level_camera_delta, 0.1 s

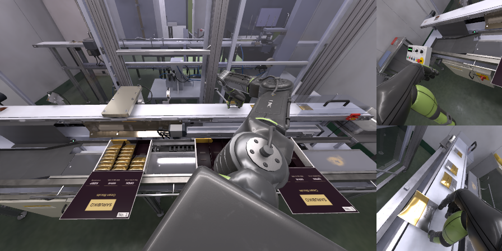R 297 486 657, 1 100 0, 100 -1 1, 33, tips 15 13 124, 15 80 125, 6 43 74, -10 40 67, -21 39 59. L -497 265 -51, 0 100 0, 83 0 -56, 96, tips 15 12 123, 21 -106 124, 4 -106 125, -13 -107 122, -28 -104 102. Base. Head -56 45. Camera 625, 0 71 71, 100 0 0

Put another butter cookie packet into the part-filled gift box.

R501493501500500500531t501480499i501519499m500500500r500500500l500500500 L500500501 B500500500 E501500
